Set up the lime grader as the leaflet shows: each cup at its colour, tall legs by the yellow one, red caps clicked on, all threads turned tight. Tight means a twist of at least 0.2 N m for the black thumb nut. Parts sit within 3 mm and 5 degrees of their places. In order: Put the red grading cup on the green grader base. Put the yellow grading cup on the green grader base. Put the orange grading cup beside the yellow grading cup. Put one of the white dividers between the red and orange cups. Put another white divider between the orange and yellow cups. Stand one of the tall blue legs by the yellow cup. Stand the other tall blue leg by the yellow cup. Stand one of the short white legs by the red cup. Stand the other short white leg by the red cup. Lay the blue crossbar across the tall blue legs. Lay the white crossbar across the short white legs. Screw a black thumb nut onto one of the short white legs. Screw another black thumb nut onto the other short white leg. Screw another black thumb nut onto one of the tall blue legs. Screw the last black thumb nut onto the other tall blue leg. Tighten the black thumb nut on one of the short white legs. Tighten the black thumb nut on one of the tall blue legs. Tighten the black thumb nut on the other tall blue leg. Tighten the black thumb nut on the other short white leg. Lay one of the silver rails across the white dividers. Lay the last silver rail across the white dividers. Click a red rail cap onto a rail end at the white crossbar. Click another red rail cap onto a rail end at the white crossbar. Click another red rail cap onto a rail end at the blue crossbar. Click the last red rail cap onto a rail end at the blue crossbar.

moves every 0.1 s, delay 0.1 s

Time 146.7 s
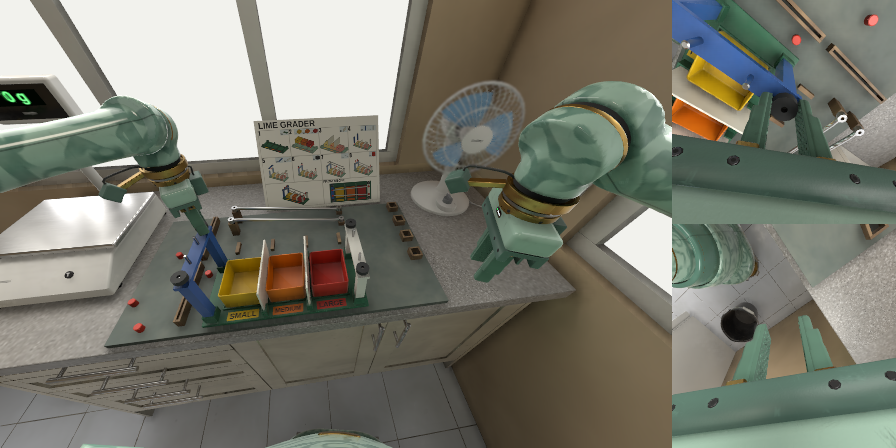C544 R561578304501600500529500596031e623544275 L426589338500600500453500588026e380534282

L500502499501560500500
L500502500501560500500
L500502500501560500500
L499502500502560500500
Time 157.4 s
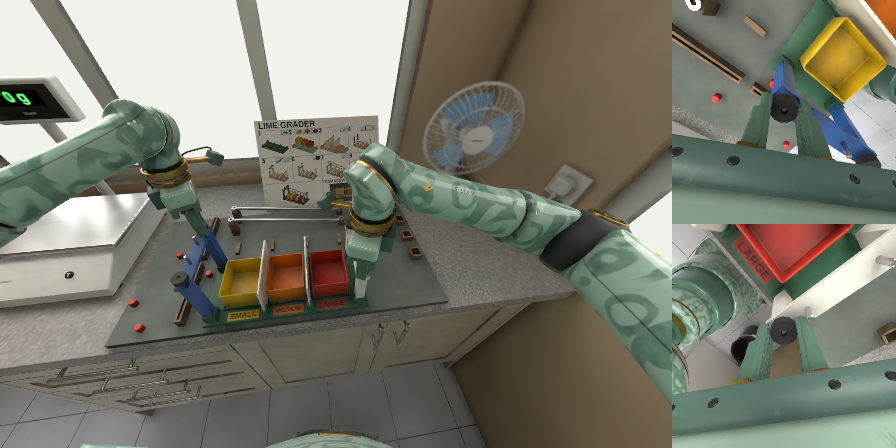C544 R516598317501600500530500595025e584558300 L425590338499600499555500416025e381550283

hold
R500499500
hold
hold
R500499500501500501510 L500498499500500500510
R500499500501500501506 L500498499500500500506
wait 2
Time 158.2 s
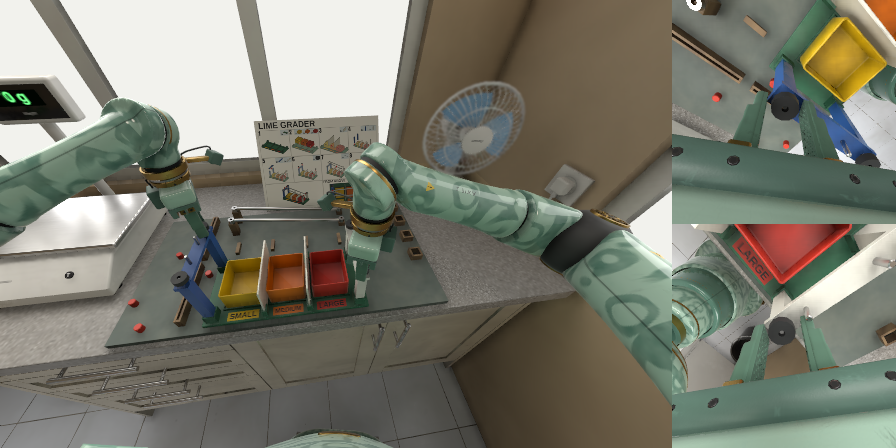C544 R516598317500600500530500595031e584558300 L425590338499600499555500416031e381550283

R500500499500492500500 L500500500500491500500
R500500499500476499500 L501500500500475500500
R500499499501461500500 L501500499500461500500
R500499499501450500500 L500499499500450500500
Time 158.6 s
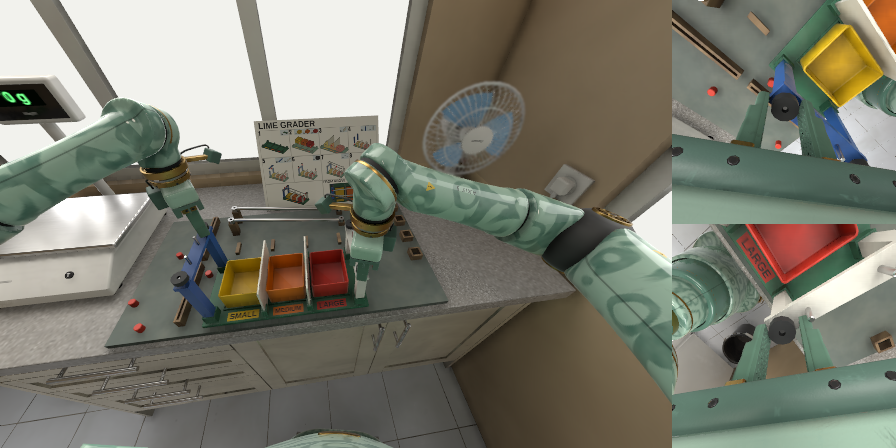C544 R516598317500600500515500599031e584556300 L425590338500600499568500426031e381549283

R500500499501445500500 L500499499500445500500
R500500500500444500500 L500500500499444500500
R500499499500444500500 L500500500499444499500
R500499500501444500500 L500499500500444500500
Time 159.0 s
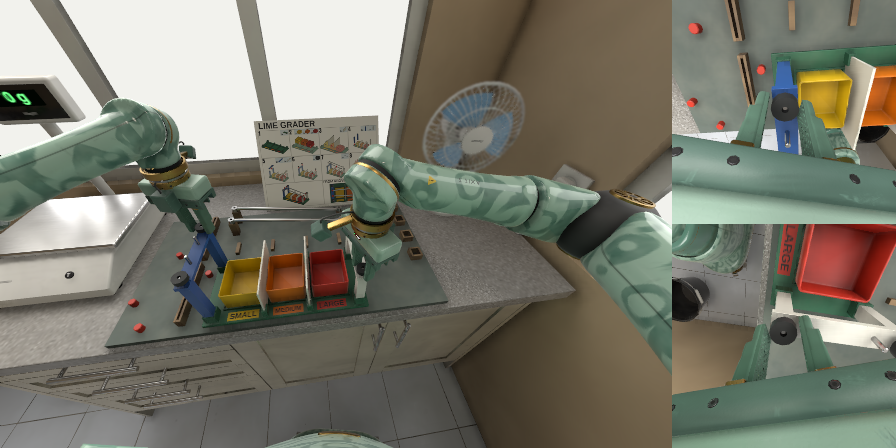C544 R516598317500600501441500581031e586550301 L425590338500600499600500495031e380545283

R500499499501443500500 L500499499500443500500
R500499499500443500500 L500499499499443500500
R500499499500443501500 L500499500499443500500
R500500500500444501500 L501499500500443500500
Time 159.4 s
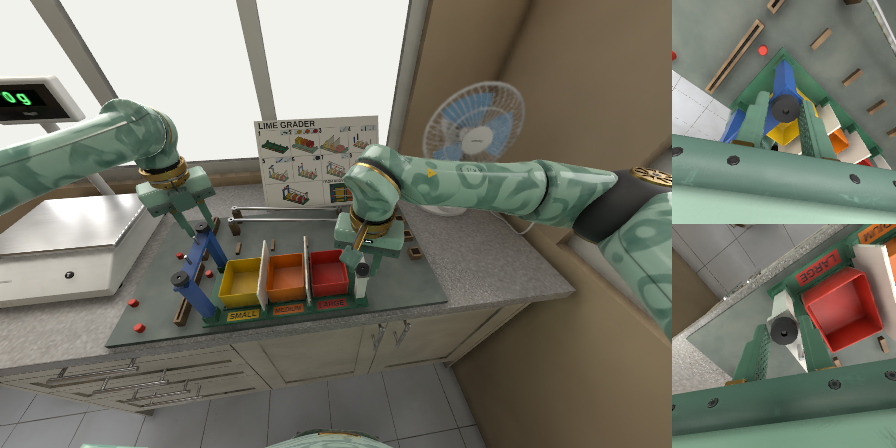C544 R516598317500600500401500511031e586543301 L425590338501600500571500570031e380541282

R500500500501444500500 L501500499500443500500
R500499499501444500500 L500500499499444500500
R500499499501444500500 L499499500499444500500e500487499
R500499500500444501500e498491500 L500499500500444500500
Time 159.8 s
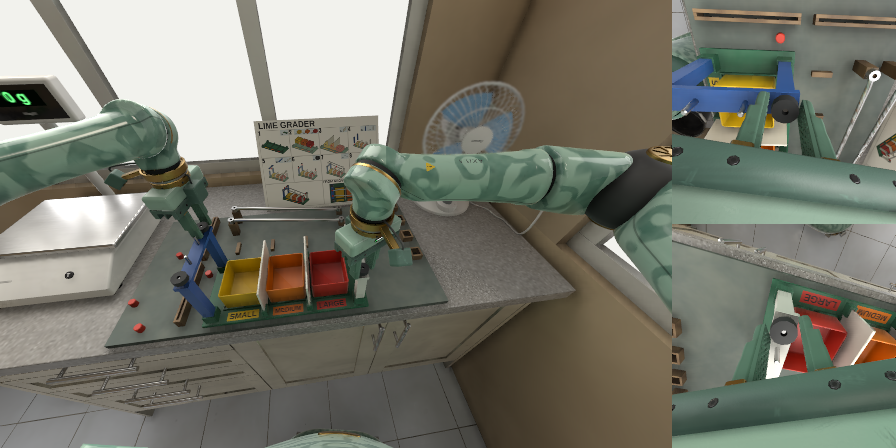C544 R516598317500600500425500434031e586536301 L425590338500600500495500600031e379537282

R500499499500443501500 L500499500500443500500
R501500499500443500500 L500500499499443500500
R500499500501444500500 L500499499499444500500
R500500500501444500500 L500499499499443500500
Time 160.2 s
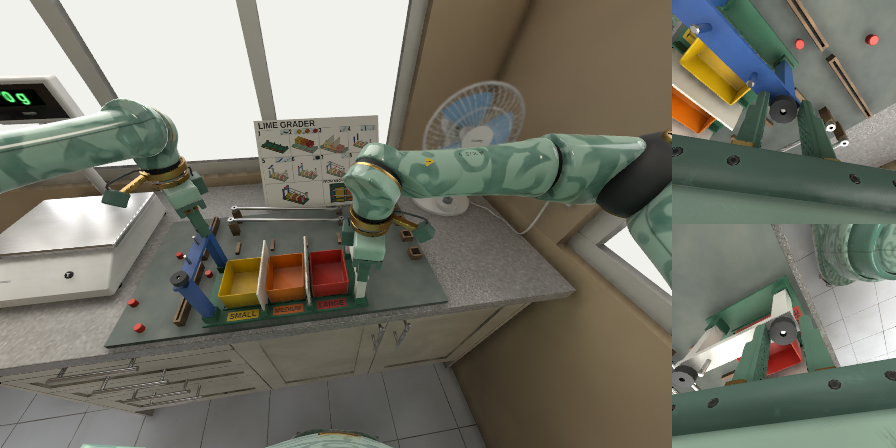C544 R516598316500600499498499400031e585532301 L425590338500600501423499564031e380533282

R500500499501443500500 L500499499500443500500
R500499499500443500500 L500500500500443500500
R501499499500444500500 L500500499500444500500
R500499500500444500500 L501499499500444499500
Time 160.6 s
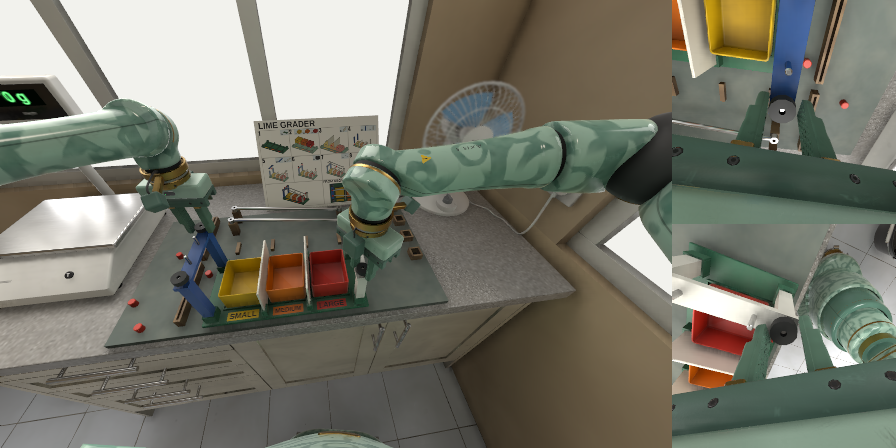C544 R516598316501600499573499432031e584527301 L425590338499600500401499485031e380529282

R500500500500447500500 L501499499499448499500
R500499500500453500500 L500500500499453500500e504487501
R500500499500468501500 L500500500500467500500
R501500499500485500500 L500499500500484500500
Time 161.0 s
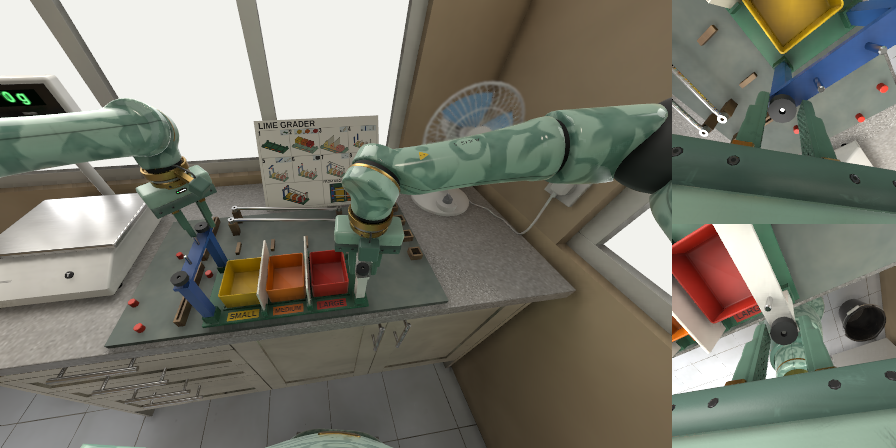C544 R516598317501600500600499501031e583523300 L425590338499600500439499421031e382525282

R501500500500496500469 L500499499500496500469
R500499500
hold
hold
